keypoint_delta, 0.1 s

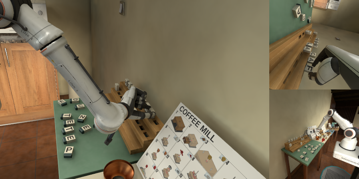R 103 482 749, 83 38 40, -39 -11 92, 13, tips 22 42 177, 22 88 178, 10 64 89, -14 60 80, -31 60 72. Base. Camera 620, 4 46 89, 100 -8 0

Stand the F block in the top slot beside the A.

R500501500495499512505501488t500499500i500499500m500500500r499500500l501500500 B500500500
